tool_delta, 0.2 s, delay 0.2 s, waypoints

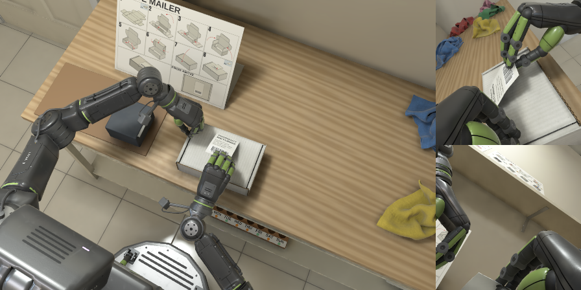R 2 1111 413, 31 38 87, 23 -92 32, 0, tips 16 34 123, 22 45 124, 4 46 125, -13 47 121, -28 49 109. L -87 1142 494, 0 99 -12, -96 4 28, 0, tips 15 -41 124, 21 -51 126, 4 -50 125, -12 -51 122, -28 -53 109. Base. Camera 2058, 0 93 37, 100 0 0

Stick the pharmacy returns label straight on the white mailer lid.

R495466500510499500500t501509497i499494497m501497498r500500500 L506420508500500498501t501497499i500503499m500500500r500500500l500501500 B500500500
